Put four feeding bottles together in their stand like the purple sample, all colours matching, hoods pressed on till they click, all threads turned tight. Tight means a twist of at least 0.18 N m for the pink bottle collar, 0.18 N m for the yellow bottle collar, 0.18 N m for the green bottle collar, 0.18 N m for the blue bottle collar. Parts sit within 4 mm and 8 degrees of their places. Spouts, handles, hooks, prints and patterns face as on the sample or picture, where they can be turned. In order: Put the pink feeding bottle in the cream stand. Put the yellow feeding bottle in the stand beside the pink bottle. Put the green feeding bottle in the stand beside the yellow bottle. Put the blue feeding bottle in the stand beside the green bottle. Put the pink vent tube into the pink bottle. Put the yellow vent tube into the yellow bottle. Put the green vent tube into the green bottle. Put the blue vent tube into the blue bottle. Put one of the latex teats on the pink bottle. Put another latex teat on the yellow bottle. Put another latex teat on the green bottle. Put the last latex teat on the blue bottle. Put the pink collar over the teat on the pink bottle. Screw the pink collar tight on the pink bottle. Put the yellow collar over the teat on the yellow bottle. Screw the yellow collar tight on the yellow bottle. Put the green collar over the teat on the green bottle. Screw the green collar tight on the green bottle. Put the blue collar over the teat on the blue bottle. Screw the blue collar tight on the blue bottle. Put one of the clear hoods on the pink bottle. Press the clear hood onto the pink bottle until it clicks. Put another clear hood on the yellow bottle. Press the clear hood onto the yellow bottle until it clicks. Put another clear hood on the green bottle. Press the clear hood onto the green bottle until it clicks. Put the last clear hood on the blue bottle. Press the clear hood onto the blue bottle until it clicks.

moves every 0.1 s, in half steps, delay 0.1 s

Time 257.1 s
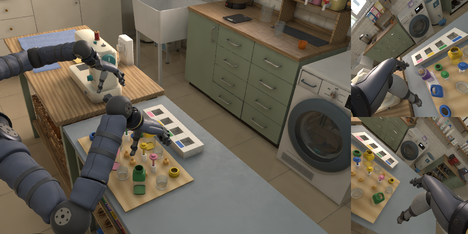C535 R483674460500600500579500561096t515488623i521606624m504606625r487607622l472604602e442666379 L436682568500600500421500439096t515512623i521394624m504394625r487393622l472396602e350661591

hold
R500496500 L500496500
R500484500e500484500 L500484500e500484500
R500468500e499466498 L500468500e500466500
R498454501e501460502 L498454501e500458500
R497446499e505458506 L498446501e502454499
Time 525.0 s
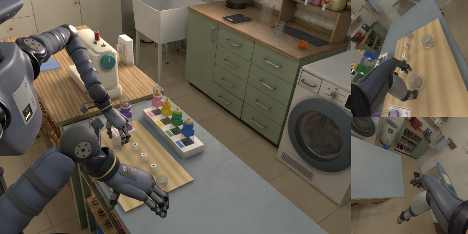C535 R482649377500600500600500506096t515488623i521606624m504606625r487607622l472604602e403641333 L444729534500600500415500553059t515490624i524416625m506416626r490460566l479461560e384639604

L500520500t500495500i500505500m500505500
Lt500496500i500505500m500506500
L498502501t500496500i500505500m500506500
Li500505500m500506500
Lt500496500i500505500m500506500
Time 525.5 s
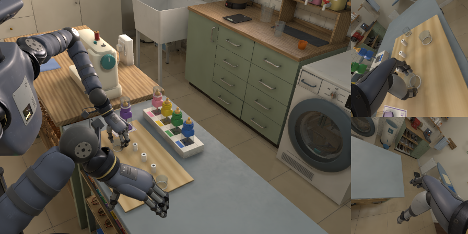C535 R482649377500600500600500506096t515488623i521606624m504606625r487607622l472604602e403641333 L444733534500600500415500553045t515483624i524423625m506424626r490460566l479461560e386641603

Lt500501500i500505500m500501499
L500500500500498500500i500505500
L500498500t500497500i500501500m500503499
L500484500500496500500t501490499i499502499m500505499r500499498l500500498
L503466501500494500500t501486498i499503499m500507499r500500497
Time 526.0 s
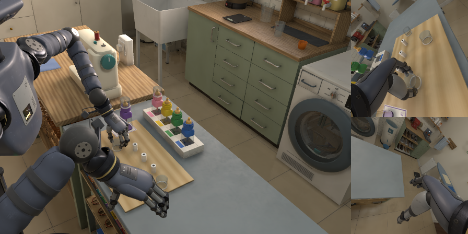C535 R482649377500600500600500506096t515488623i521606624m504606625r487607622l472604602e403641333 L444733534500600500415500552042t515485624i524428626m506427625r490460566l479461560e386641603

L508440507500490500500i499504499l501500497
L517418514500484500500i500506499r500500497
L531414525500482500500m500507498r500500497l501499497
L545422536500482500500r500500497
L559436548498480501500r500500497l500500498
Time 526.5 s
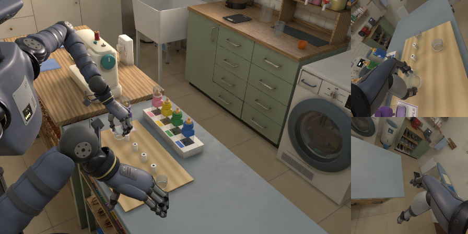C535 R482649377500600500600500506096t515488623i521606624m504606625r487607622l472604602e403641333 L449714539500600500408500540039t515482624i524428625m506428625r490460561l479460555e379633605

L570448556498480501500r500500497l500500498
L573452559500480500500
L572454557502480499500r500499498l500499498
L571456558502480499500
L571456560500480500500
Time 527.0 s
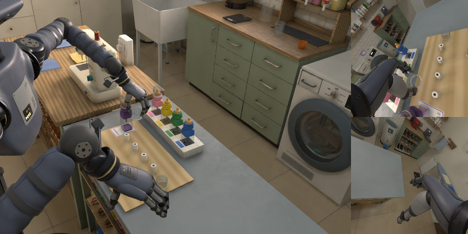C535 R482649377500600500600500506096t515488623i521606624m504606625r487607622l472604602e403641333 L467701553500600500403500523039t515482624i524428625m506428625r490460558l479460553e381631605

L573456559500480500500r499499499l500499499e534490498
L573456559500480500500e537492494
L573456559502480499500e539496493
L570462556502480499500r500499499
L560480549502482499500
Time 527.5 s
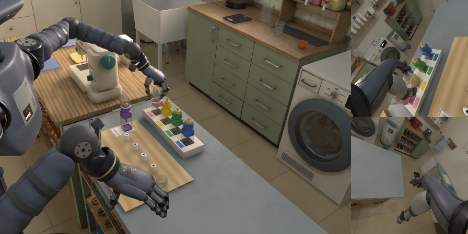C535 R482649377500600500600500506096t515488623i521606624m504606625r487607622l472604602e403641333 L487688569500600500400500504039t515482624i524428625m506428625r490459557l478458552e390630604

L549502539500486500500
L529516524500492500500
L509522509
L500516500
hold
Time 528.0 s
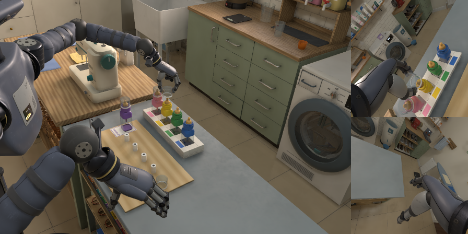C535 R483649377500600500600500506096t515488623i521606624m504606625r487607622l472604602e403641333 L498689578499600500400499494039t515482624i524428625m506428625r490458556l478458551e397631602

L500500500
hold
L500502500
hold
hold
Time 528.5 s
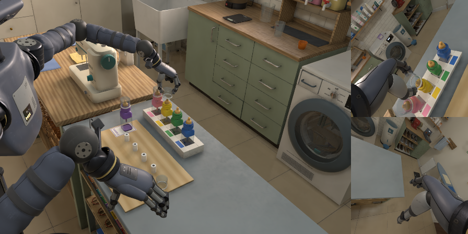C535 R482649377500600500600500506096t515488623i521606624m504606625r487607622l472604602e403641333 L498690578500600500400500494039t515482624i524428625m506428625r490458556l478458551e398631602

hold
L498514501504500498500
L497530503505500497500
L497536503506500499500
L500534500
L500528500
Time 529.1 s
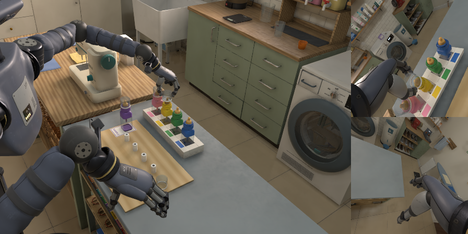C535 R482649377500600500600500506096t515488623i521606624m504606625r487607622l472604602e403641333 L497696579500600504400501494039t515482624i524428625m506428625r490458556l478458551e398633601

L500520500
L500510500
hold
hold
Lt500491499i499504499m500506498r500499499
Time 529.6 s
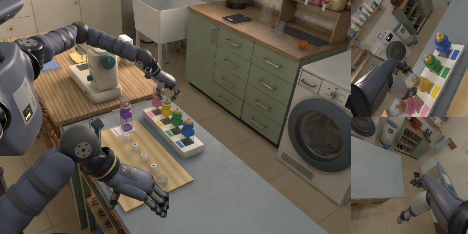C535 R482649377500600500600500506096t515488623i521606624m504606625r487607622l472604602e403641333 L498700579500600504400501494039t515482624i524428625m506428625r490458556l478458551e399634601

L500500500500498500500t500497500i500501500m500502500r500499500
L500500500500496500500t500501500i500499500m500499500r500501500
Lt500502500i500498500m500497500r500501500
L498500501500498500500t500503500i500496500m500496500
L500496500500498500500t500504500i500495500m500496500
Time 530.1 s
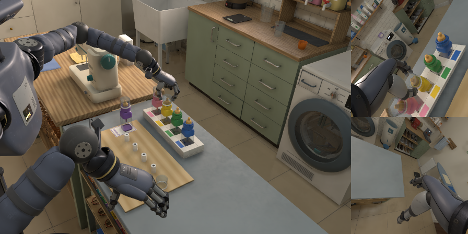C535 R482649377500600500600500506096t515488623i521606624m504606625r487607622l472604602e403641333 L498700579500600504400501492043t515484624i524426625m507426625r490458556l478458551e399634601

L500484500t500505500i500493500m500492500r500501502l500501501
L497470499497498499500t500503500r500501506l501502505
L484464499r500501505l500501504
L467468495496500502500l500501503
L460486494496500502500r500500502l500500502
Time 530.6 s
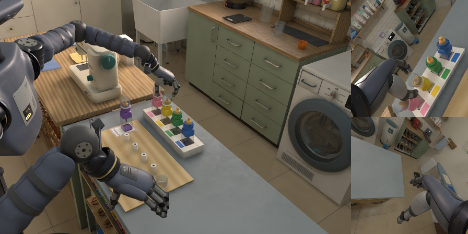C535 R483649377500600500600500506096t515488623i521606624m504606625r487607622l472604602e403641333 L495693578501600502400501490055t515489624i524419625m507418625r490460561l478460555e396633602

L463508495496500500500r500500502
L479524498r500500502
L495532503r500500502l500500502
L502534504r500500502
L500542504r500500502
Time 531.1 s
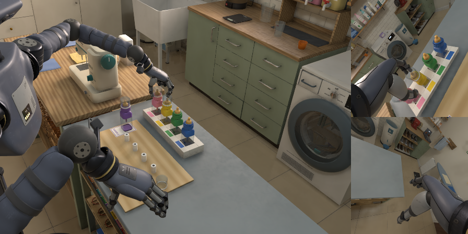C535 R482649377500600500600500506096t515488623i521606624m504606625r487607622l472604602e403641333 L489695577503600500400503491055t515489624i524419625m507419624r490460564l478460558e390632604

L500548504i499498501r500500502l501500501
L499552507m500498502
Li500496501m500497502
Li500495501l500501501
L499550507500500515500m500496503
Li500494502m500495503
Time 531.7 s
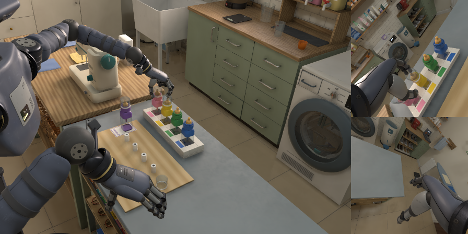C535 R481649376501600500600499506096t515488623i521606624m504606625r487607622l472604602e403641333 L490695577507600500401507491053t515489624i524421624m506421624r490460566l479461560e390633604

Li500493502
L496550506i500492502m501494503
L496542506m501494503
L496532506i500493501
L497512503i500494500m501496502
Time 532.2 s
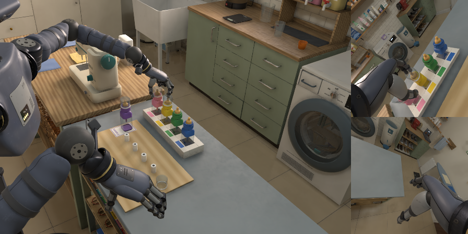C535 R481649376501600500600499506096t515488623i521606624m504606625r487607622l472604602e403641333 L489695577506600500401506491056t515489624i524418626m506417625r490460566l479461560e390633604

L497490499t500502500i500493500m501495502
L499462489i500497499e504486500
L501440473500502504500t500501500i500502499m500499500e511480499
L501466440501504502500i500504499m499503498
L502508413501506502500i500504500m499504498
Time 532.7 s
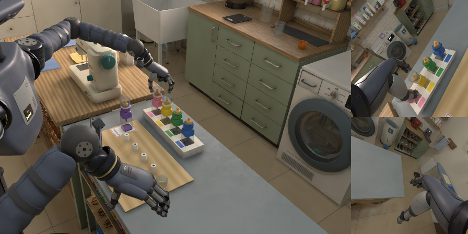C535 R482649377500600500600500506096t515488623i521606624m504606625r487607622l472604602e403641333 L489686573501600500400501492062t515490624i523414625m507413627r490460566l479461560e390630604

L506532403501506502500i500502500
L509538404500504500500
L507540404498504501500
L504538403498506501500
L504536403500506500500e562524467
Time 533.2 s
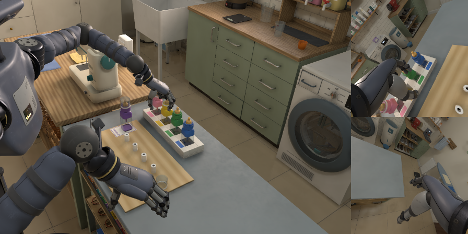C535 R483649377500600500600500506096t515488623i521606624m504606625r487607622l472604602e403641333 L491695547499600500400499497059t515490624i523416625m506416625r490460566l479461560e404634599

L504538403500504500500e564522462
L506540403499504498500e562526458
L507540404500506500500
L505538405500506500500
L504538403500504500500
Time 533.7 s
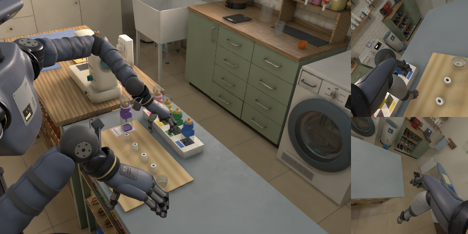C535 R482649377500600500600500506096t515488623i521606624m504606625r487607622l472604602e403641333 L492706520500600500400500502059t515490624i523416625m506416625r490460566l479461560e421642588

L504538403500504500500
L504538403500506500500e551530433
L505538405499506498500e546530428
L506536407499504498500e541532426
L504534417500504500500e534530430
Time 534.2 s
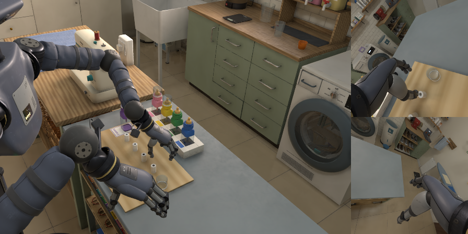C535 R482649377500600500600500506096t515488623i521606624m504606625r487607622l472604602e403641333 L494716493500600500400500506059t515490624i523416625m506416625r490460566l479461560e436651570

L503530430500504500500e523524441
L502528457
L501522482
L498514496
hold
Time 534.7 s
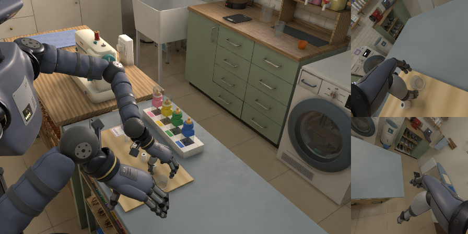C535 R482649377500600500600500506096t515488623i521606624m504606625r487607622l472604602e403641333 L494724479500600500400500508059t515490624i523416625m506416625r490460566l479461560e441658556

hold
L500500500
hold
hold
hold
L501510502
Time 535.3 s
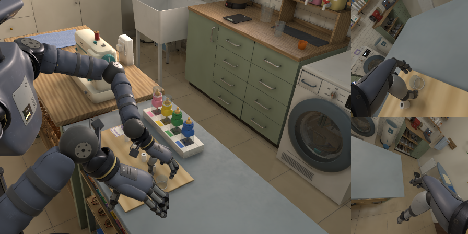C535 R482649377500600500600500506096t515488623i521606624m504606625r487607622l472604602e403641333 L494724479500600500400500508059t515490624i523416625m506416625r490460566l479461560e441658556

L501522502
L500532500
L500536500t500496500i500504500m500504500
L500530500t500495500i500505500m500505500
L501520502i500505500m500505500
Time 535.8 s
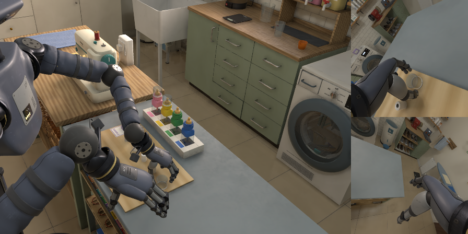C535 R482649377500600500600500506096t515488623i521606624m504606625r487607622l472604602e403641333 L495731480500600500400500508058t515489624i523417625m506417625r490460566l479461560e440661555

L499510503t500496500i500505500m500505500
Lt500496500i500505500m500505500
L500500500t500496500i500505500m500505500
Lt500496500i500505500m500505500
Lt500496500i500505500m500505500
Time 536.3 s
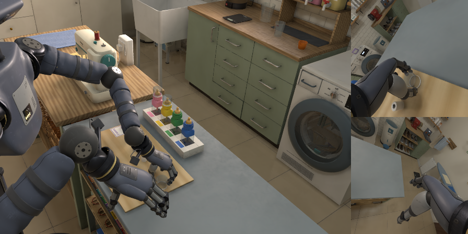C535 R482649377500600500600500506096t515488623i521606624m504606625r487607622l472604602e403641333 L495733480500600500400500508043t515483624i523425625m506425625r490460566l479461560e440663554

Lt500499500i500501500m500501500
Lt500495499i500501499m500502499r500500499l500500499
L500498500500498500500t501490498i500503499m500503498r500500497l501500497
L500484500t501487498i500505499m500505498e505488502
L499468503500498500500t501489498r500500497l501499497e508480507
L503444516500496500500t500489498i499506499m500506498r500500497l501500497e505472520
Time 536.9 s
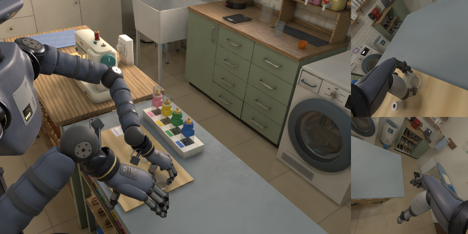C535 R482649377500600500600500506096t515488623i521606624m504606625r487607622l472604602e403641333 L495732480500600500400500507039t515481624i524427625m506427625r490460564l479461558e440662554

L505424531500494500500r500500497e502460532
L509424553500494500500r500500497l500500498e495456546
L514438573500494500500m500506499r500500497l500500498e484462556
L514448584500492500500e475466560
L517454589500492500500t501489498r500499497l500499498e470464560
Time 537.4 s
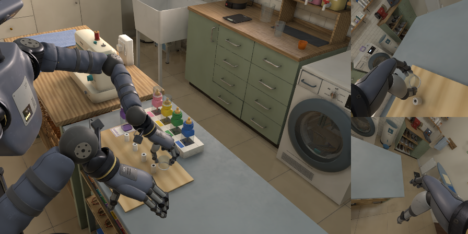C535 R482649377500600500600500506096t515488623i521606624m504606625r487607622l472604602e403641333 L497715491500600500400500502039t515481624i524427625m506427625r491460560l479461554e439652565

L518458591501494502500e469464556
L517458589500494500500e465468553
L517458589500492500500e463468550
L517458589501492502500r499499499l500499499
L517458589500494500500
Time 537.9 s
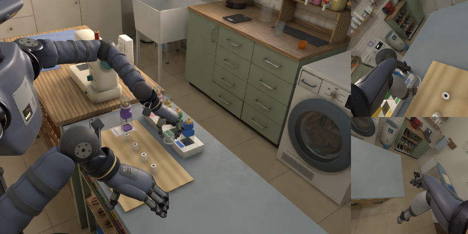C535 R482649377500600500600500506096t515488623i521606624m504606625r487607622l472604602e403641333 L501702516500600500400500495039t515481624i524427625m506427625r491459557l479460552e430643581

L518456591500494500500
L516456592500492500500
L517456589500492500500r500498499l500499500
L517460589500492500500e470474525
L518462586500494500500
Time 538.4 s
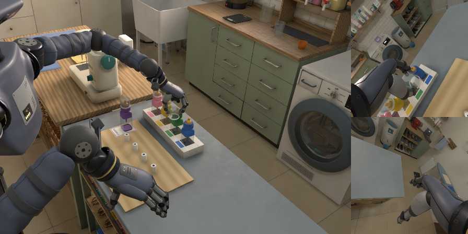C535 R482649377500600500600500506096t515488623i521606624m504606625r487607622l472604602e403641333 L506690541500600500401500488039t515481624i524427625m506427625r490458556l478459551e419636591

L515482575500494500500
L510506559500494500500
L504518533
L501520513
L501514502502500499500
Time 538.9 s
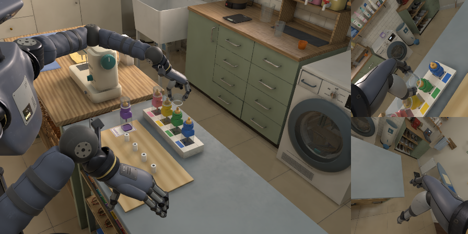C535 R482649377500600500600500506096t515488623i521606624m504606625r487607622l472604602e403641333 L509687559500600499401500483039t515481624i524427625m506427625r490457556l478458551e414634594

L501506497
hold
hold
hold
L499510498
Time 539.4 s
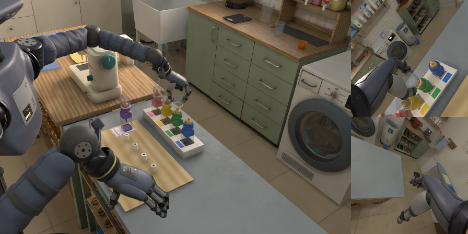C535 R482649377500600500600500506096t515488623i521606624m504606625r487607622l472604602e403641333 L509689559500600500401500483039t515481624i524427625m506427625r490457556l478458551e414635594

L500522496
L501532497
L500536500
L500530500
L500522500
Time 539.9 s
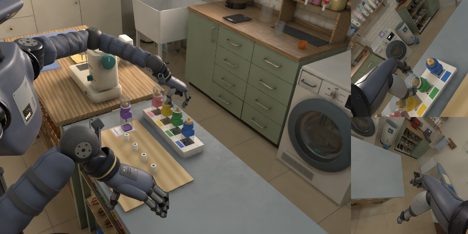C535 R482649377500600500600500506096t515488623i521606624m504606625r487607622l472604602e403641333 L509697559500600500401500483039t515481624i524427625m506427625r490457556l478458551e415637594

L499516498
L499514498
hold
hold
Lt501492499i500504499m500505499
L498502501500498500500t500497500i500502500m500502500
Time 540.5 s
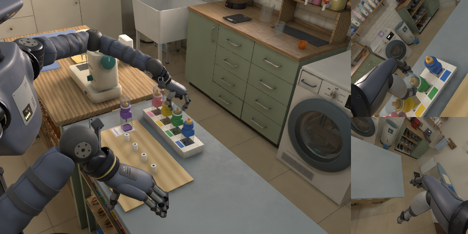C535 R482649377500600500600500506096t515488623i521606624m504606625r487607622l472604602e403641333 L509700559500600500401500483039t515481624i524427625m506427625r490457556l478458551e415639593

Lt500501500i500499500m500499500
L500498500500498500500t500502500i500498500m500498500
L500486500t500503500i500496500m500496500e501486502
L497472499t500504500i500495500m500496500
L486464498t500505500i500494500m500493500r500502504l501502503
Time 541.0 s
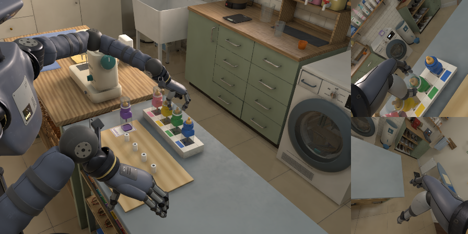C535 R482649377500600500600500506096t515488623i521606624m504606625r487607622l472604602e403641333 L509699559500600500402500482044t515483624i524425625m506425625r490457556l478458551e415638593

L472466495i500495500m500495500l500501503
L462484493r500502507l500501504
L462506493r500500504l500501502
L479522497r500500502l501502504
L496530502r500500502
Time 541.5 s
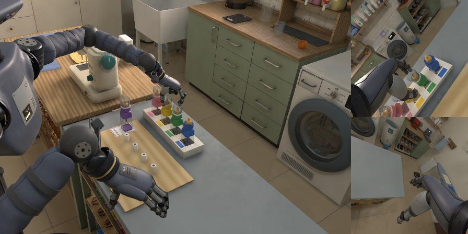C535 R482649377500600500600500506096t515488623i521606624m504606625r487607622l472604602e403641333 L502693557501600500402501482055t515488624i524419625m506418625r490459562l478460555e410635597

L501538502r500500502l501501504
L502546504l500500502
L500550504i500498501r500500502
L498554505499498512500m501498502
Li500497501r500501501
